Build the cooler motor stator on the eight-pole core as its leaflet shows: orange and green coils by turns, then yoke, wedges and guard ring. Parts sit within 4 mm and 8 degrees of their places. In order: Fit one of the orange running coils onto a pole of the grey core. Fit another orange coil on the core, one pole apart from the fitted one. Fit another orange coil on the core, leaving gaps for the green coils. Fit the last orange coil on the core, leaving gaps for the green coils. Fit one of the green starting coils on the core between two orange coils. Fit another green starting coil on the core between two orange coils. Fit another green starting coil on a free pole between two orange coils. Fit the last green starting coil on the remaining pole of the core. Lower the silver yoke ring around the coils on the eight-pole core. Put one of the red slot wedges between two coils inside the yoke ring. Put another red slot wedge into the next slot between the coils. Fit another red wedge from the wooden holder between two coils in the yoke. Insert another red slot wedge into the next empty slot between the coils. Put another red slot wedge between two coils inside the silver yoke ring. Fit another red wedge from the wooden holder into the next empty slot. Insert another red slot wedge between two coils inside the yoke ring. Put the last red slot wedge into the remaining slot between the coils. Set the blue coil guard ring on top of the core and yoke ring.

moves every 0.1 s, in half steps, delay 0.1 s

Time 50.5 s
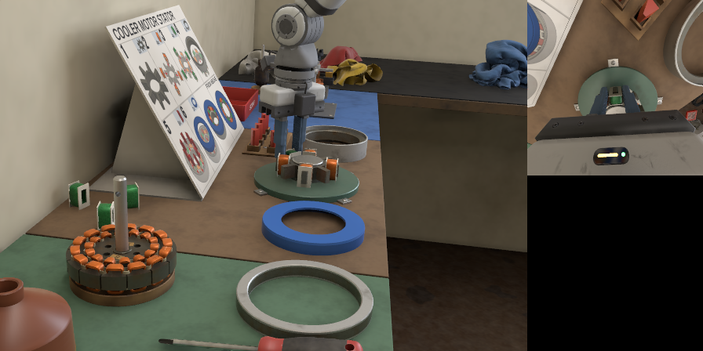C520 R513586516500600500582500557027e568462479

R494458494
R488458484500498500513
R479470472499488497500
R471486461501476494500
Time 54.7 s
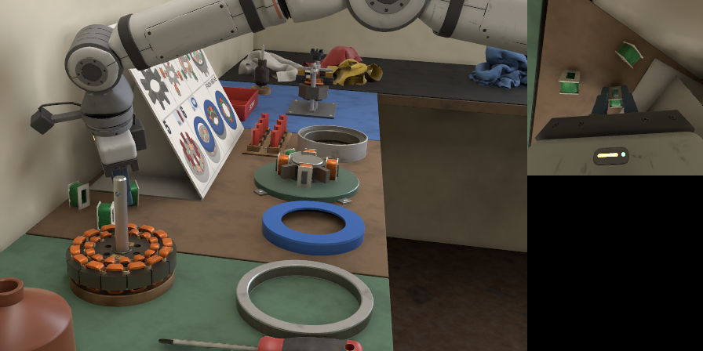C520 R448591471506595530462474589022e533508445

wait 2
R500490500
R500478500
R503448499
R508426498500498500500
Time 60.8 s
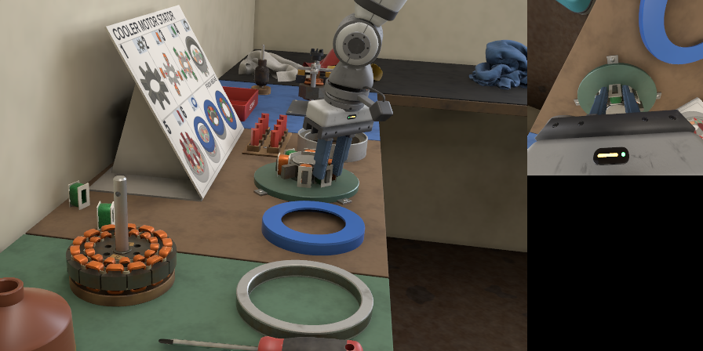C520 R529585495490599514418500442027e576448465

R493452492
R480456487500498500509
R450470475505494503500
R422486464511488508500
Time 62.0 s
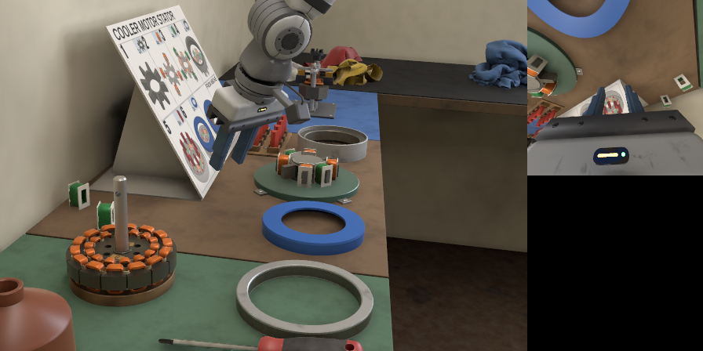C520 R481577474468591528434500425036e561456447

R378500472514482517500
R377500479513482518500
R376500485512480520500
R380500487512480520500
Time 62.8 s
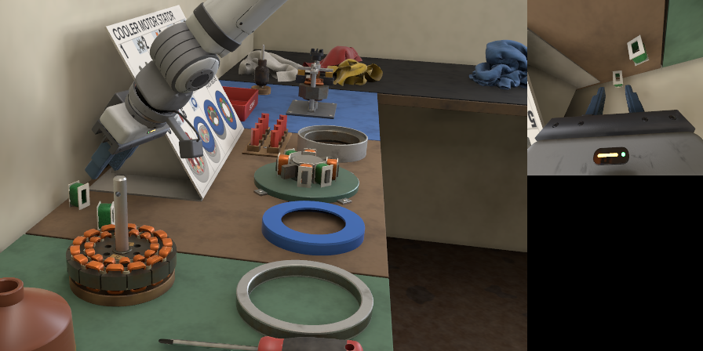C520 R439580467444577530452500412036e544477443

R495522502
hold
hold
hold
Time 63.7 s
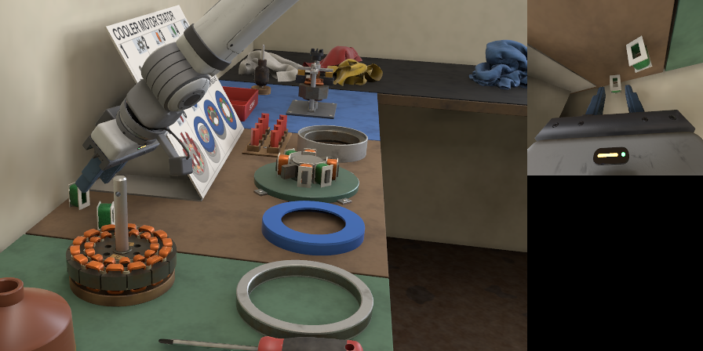C520 R436586468443577530453500412036e541483444

R481526510
R484522509
R490512506
hold
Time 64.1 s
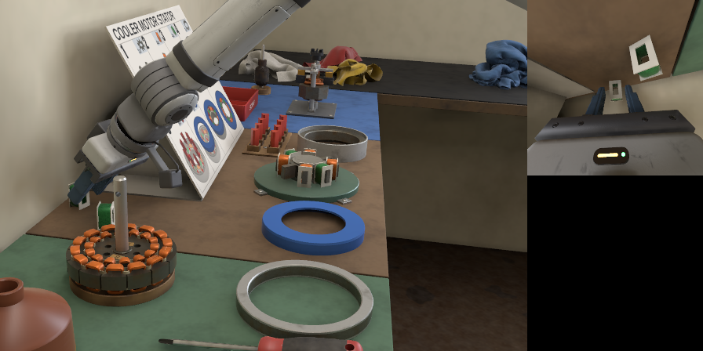C520 R433591470444577530453500412036e539488445

hold
R501498498500500500477
hold
hold
hold
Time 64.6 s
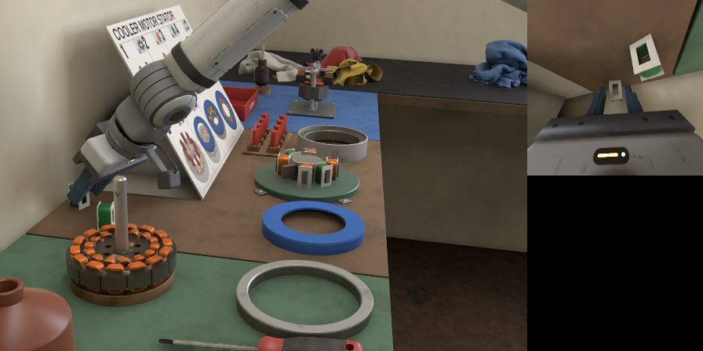C520 R433590470443577530453500412025e539488445

R500500500
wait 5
R500502500
hold
hold
R500492500
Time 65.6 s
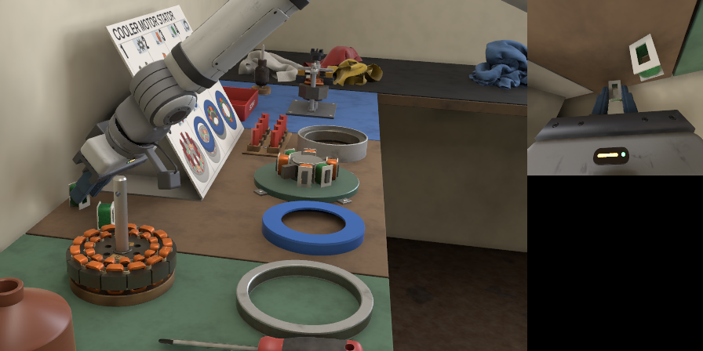C520 R433590470443577530453500412022e539488445

R500476500
R502446501
R507424499
R519426499
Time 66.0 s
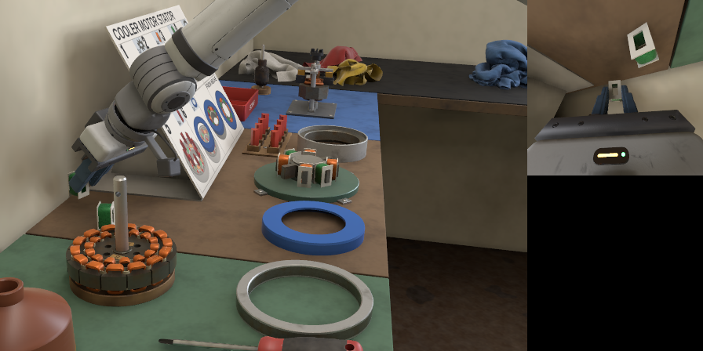C520 R433582470443577530453500412022e542482445

R530442498500506500500
R542464502500528500500
R557476504500554500500
R584488505500574500500
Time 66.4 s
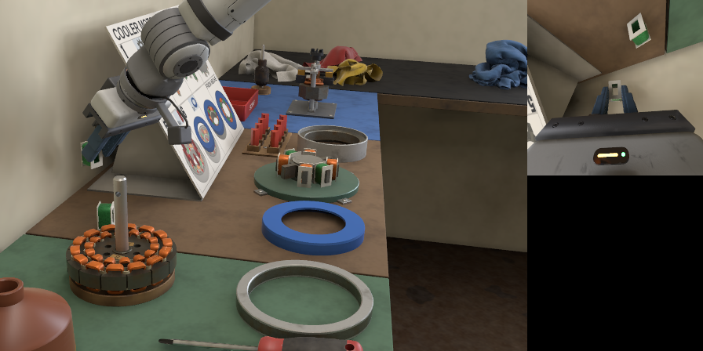C520 R441573470449577540438500422022e546474442

R609492505500586500500
R627494505501594498500
R633496506501598498500
R634498518501600498500
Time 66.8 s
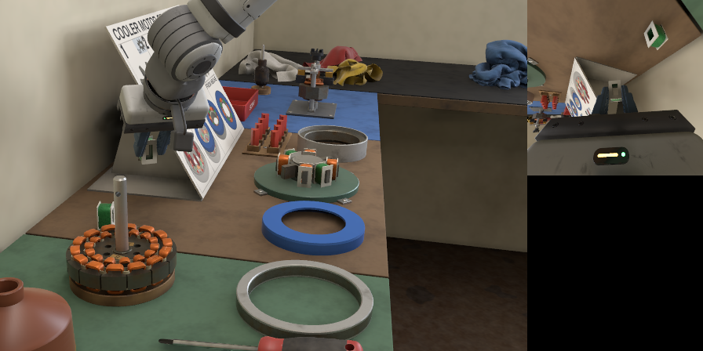C520 R464572471481577562404500471022e549470436

R629498534498602499500
R620498552498602499500
R611498563499598497500
R599500570499592497500
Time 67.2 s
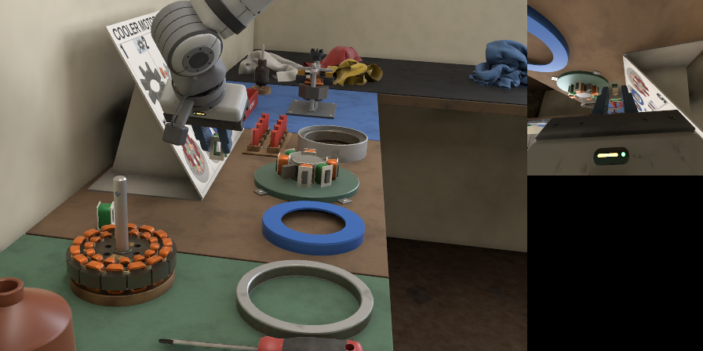C520 R488571480524577559408500538022e548470441

R585498569500584500500
R562500554500570500500
R543504535501554498500
R525520521499530497500
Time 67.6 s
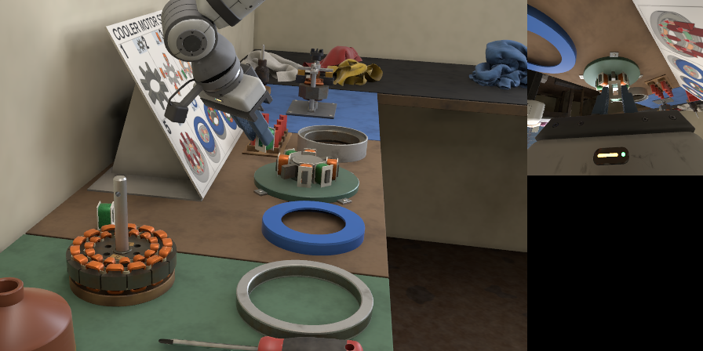C520 R502571491550577541437500577022e548474452

R518538517500512500500
R510558510
R504568505
R499558502
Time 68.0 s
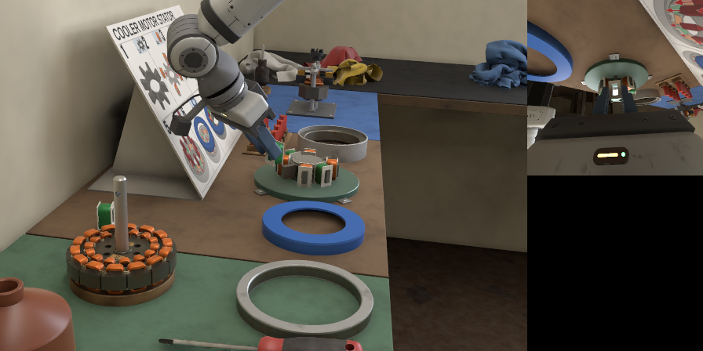C520 R504581493552577538441500581022e545479455

R500540500
R500518500
hold
hold
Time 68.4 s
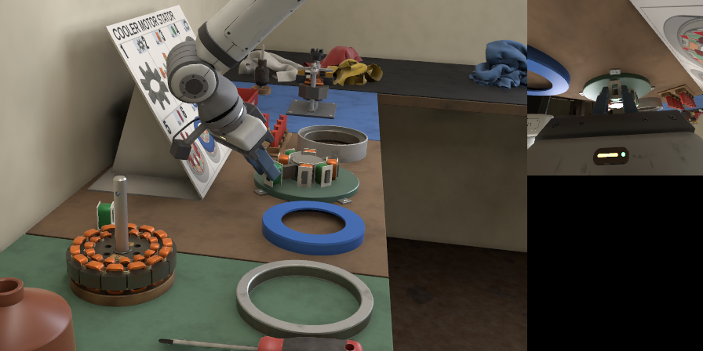C520 R504587493552577538441500581022e543482456

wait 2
R502500501
R504502505
R506504506501502498500
R508506507
R508506507
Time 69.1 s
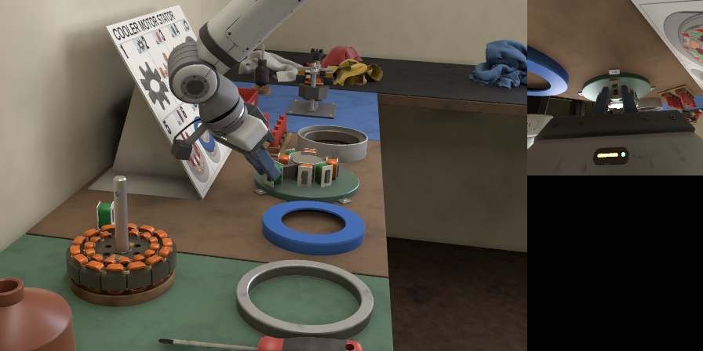C520 R505587494552576538441500581022e543483456

R509506509
R509506509
R511506508
R514506508
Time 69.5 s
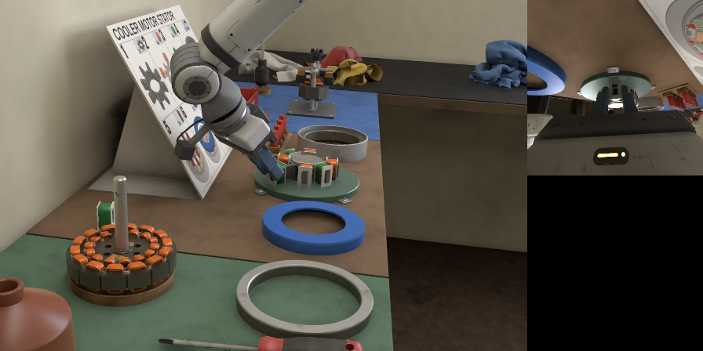C520 R506587495553576538442500581022e544482457

R513506509
R511506508
R511506508
R513506509
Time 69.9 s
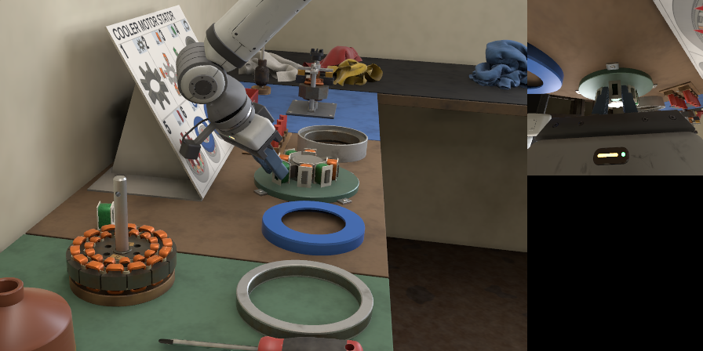C520 R508587497553576538442500581022e544481458

R513506509
R513506509
R511506508
R510506507500500500510
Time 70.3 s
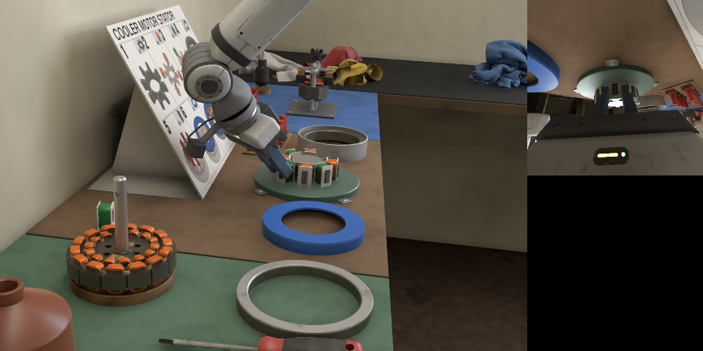C520 R510587498553576538442500581022e545480459

R505506503500500500505
hold
R500502500
hold
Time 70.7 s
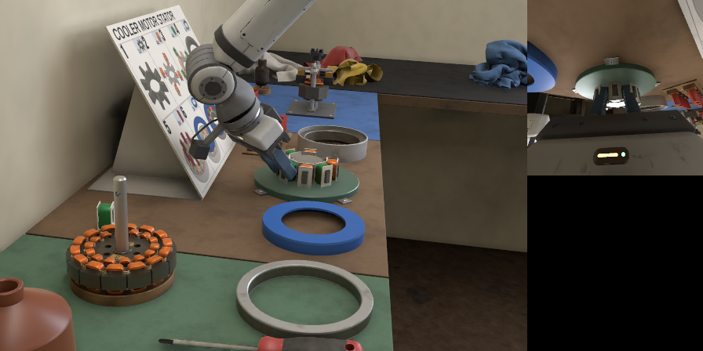C520 R511588499553576538442500581027e545480459

hold
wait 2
R500490500
R498478499
R496464498
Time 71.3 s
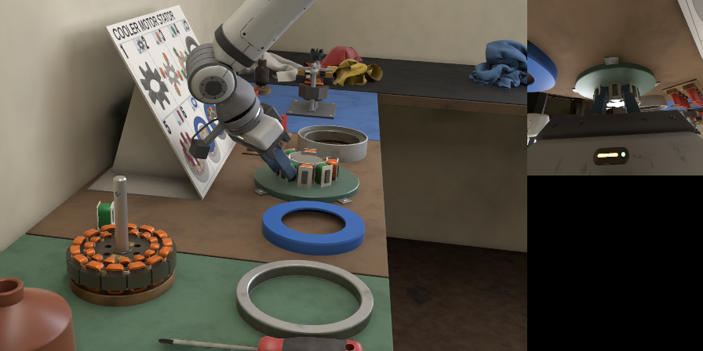C520 R511586499553576538442500581027e546479459

R496456495500500500509
R491452491
R483456482499502502500
R465472463494510511500
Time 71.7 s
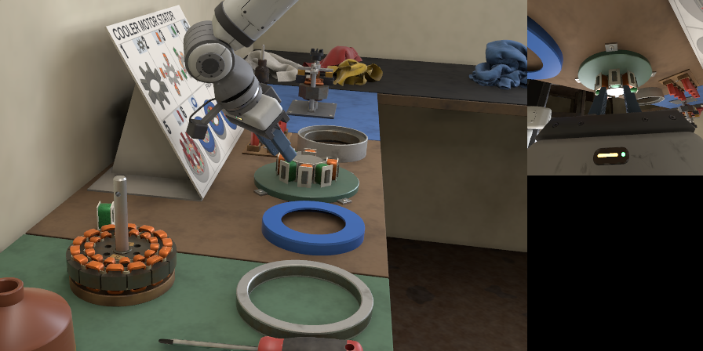C520 R509577497552576537442500581036e548474457

R448492445488518518500
R427502426484526525500
R414506412484528530500
R404508404485528533500
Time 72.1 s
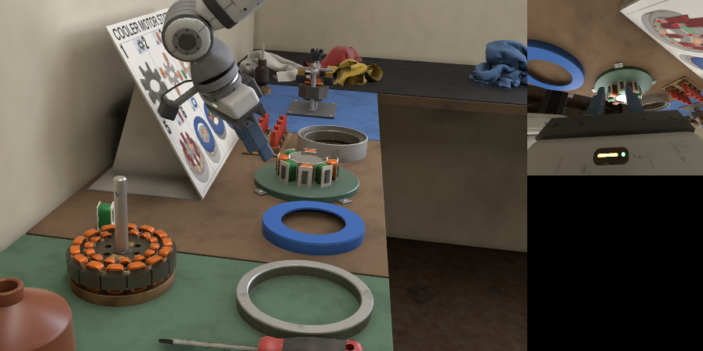C520 R495577483544587523455500589036e546476454

R401506405485528535500
R396506411485530535500
R391506420488530534500
R383506430490528535500
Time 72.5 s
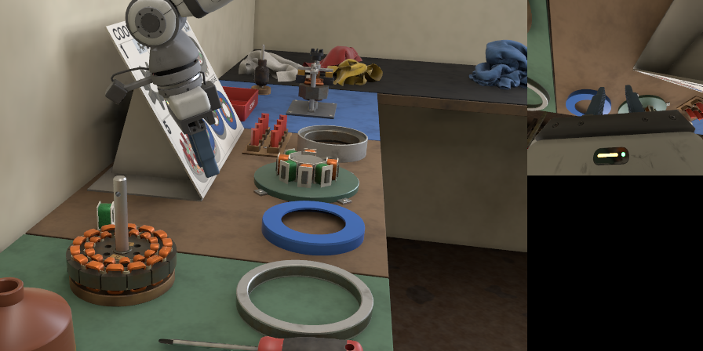C520 R475578466526596507474500597036e543481449

R381506438493528535500
R387504448493526533500
R402506458495522529500
R433508473497514521500
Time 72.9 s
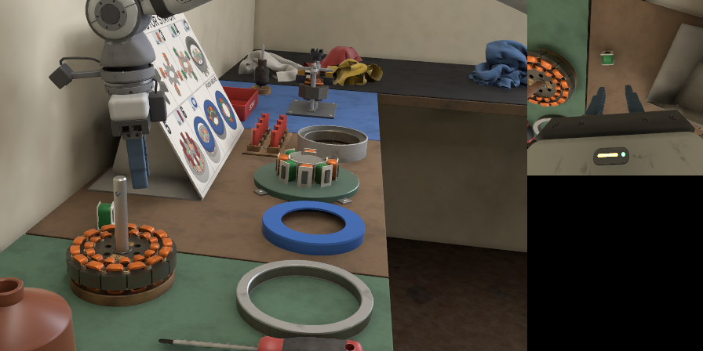C520 R453579455505600500491500600036e538491446

R462512486500508512500
R487510495500504504500
hold
hold
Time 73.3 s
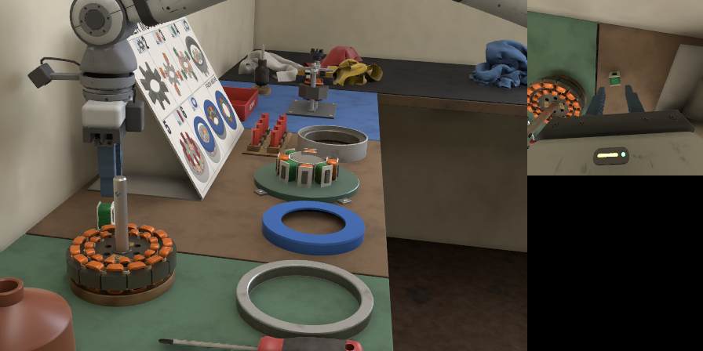C520 R448581452500600500495500600036e536495445

hold
hold
R502512501
R502522501
R502536501
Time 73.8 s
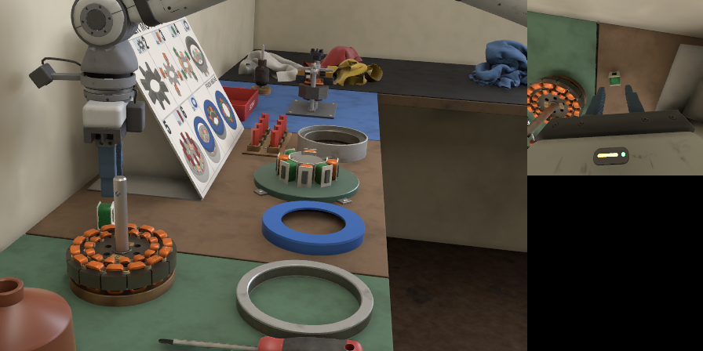C520 R448582453500600500495500600036e536495445

R500538500
R500536500
R500528500
R502516501
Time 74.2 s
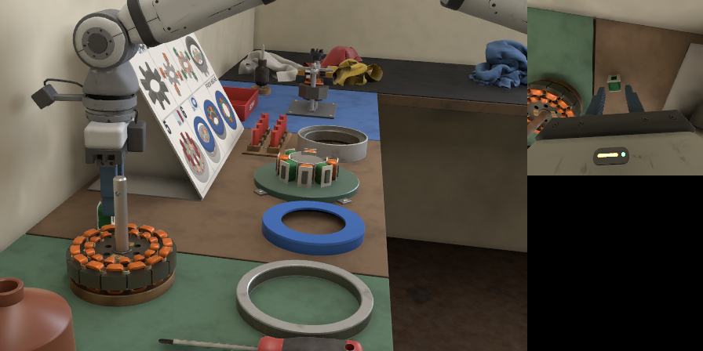C520 R448589453500600500495500600036e535499445

hold
R500498500
R500498500500498500477
hold
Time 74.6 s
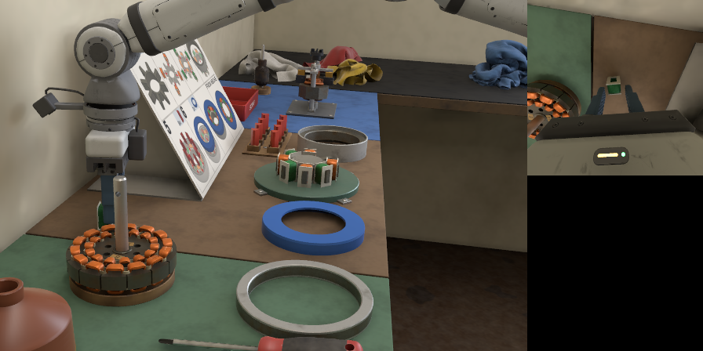C520 R448591453500600500495500600036e535499445

R500500500
hold
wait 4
R500496500
R500486500
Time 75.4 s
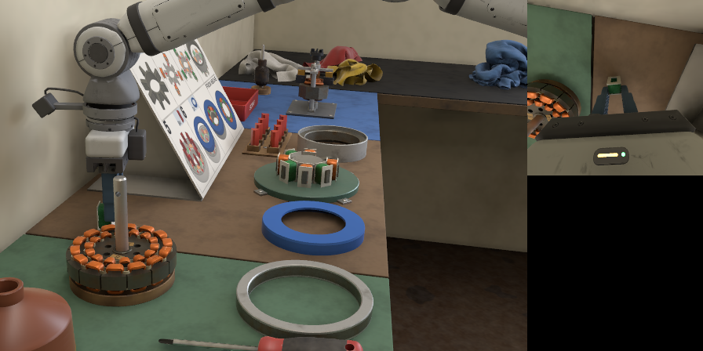C520 R448591453500600500494500600022e535499445

R502460501
R507434504
R524424515500498500500
R544432528500494500500
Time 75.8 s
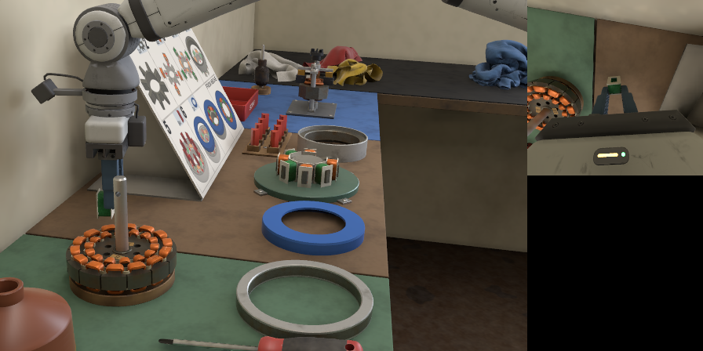C520 R449582453500600500494500600022e538492445

R572456548500488500500
R592478561500482500500
R605494571500480500500
R605496571501482498500
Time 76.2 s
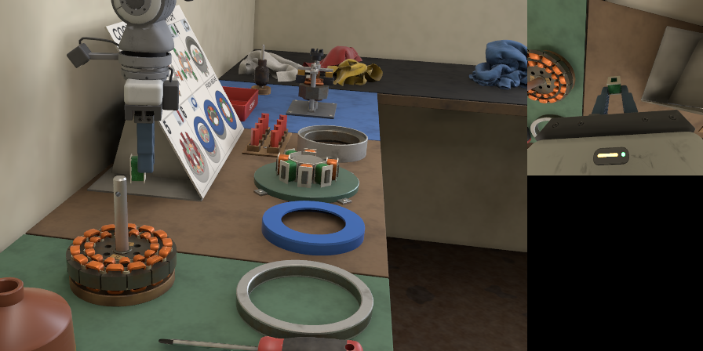C520 R464574463499600500485500599022e548473451

R606496569501482498500
R605496571501482498500
R605498571501482498500
R605498571501482498500
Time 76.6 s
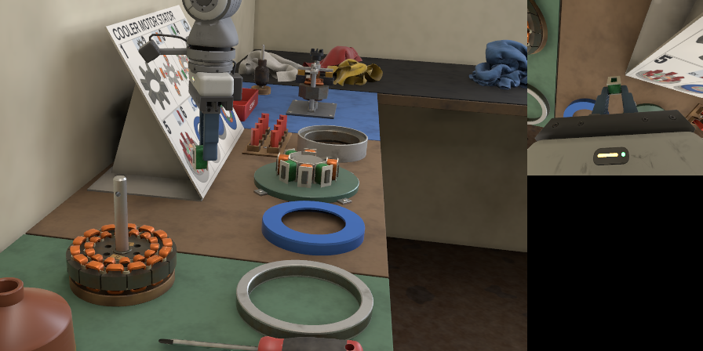C520 R485574477500600500472500596022e559460458

R605498571501480498500
R604496573500478500500
R603496574500480500500
R599496577501482498500
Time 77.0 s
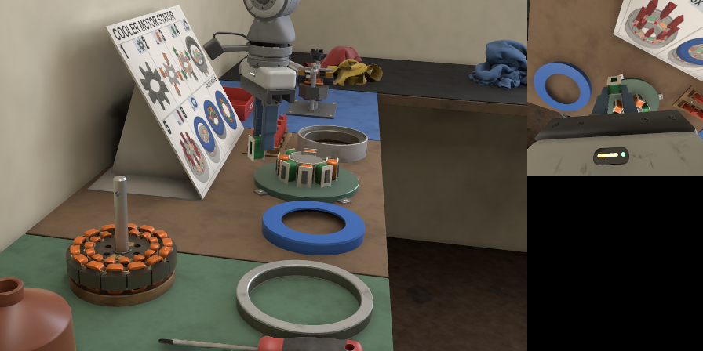C520 R506573492499600500459500591022e571452465

R598496579501484498500
R597496580501484498500
R593494580500484500500
R586498576501482498500
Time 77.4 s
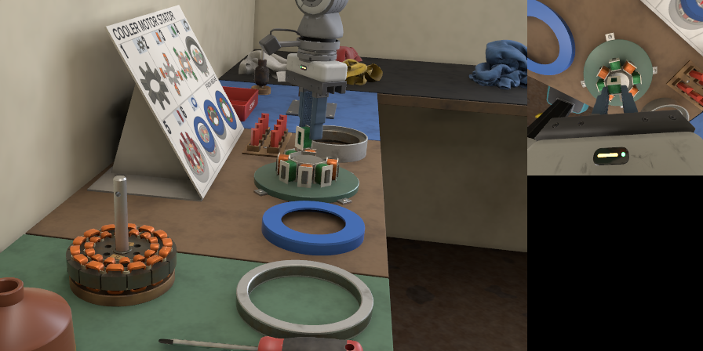C520 R526573507500600500449500586022e581448472

R564516558501486498500
R542538536501492498500
R519558515
R506562506
